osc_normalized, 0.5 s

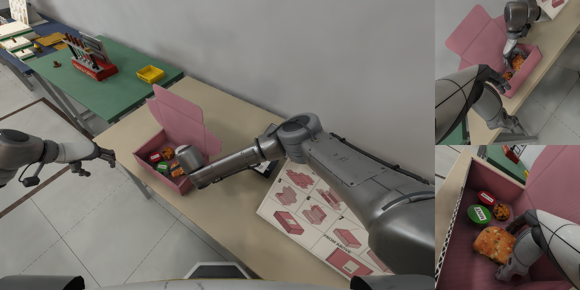R 571 149 21, 3 -1 -100, 91 41 2, 90, tips 10 -2 134, 26 104 136, 7 105 135, -11 43 71. L 464 410 172, 8 5 -100, -58 82 -1, 62, tips 12 -12 134, 26 -90 135, 7 -90 136, -11 -43 71. Base. Head 0 52. Camera 131 4 733, 61 0 -79, 0 -100 0

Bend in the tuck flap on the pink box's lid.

[-0.032, 0.022, 0.521, 0.000, 0.000, 0.000, -0.75, 0.000, 0.000, 0.000, 0.000, 0.000, 0.000, 0.000, 0.000, 0.000, 0.000, 0.000, 0.000, 0.000, 0.000, 0.000, 0.000, 0.000, 0.000, -0.20, 0.000, 0.000, 0.000, 0.000, 0.000, 0.000, 0.000, 0.000, 0.000, 0.000, 0.000, 0.000, 0.000, 0.000, 0.000, 0.000, 0.000]
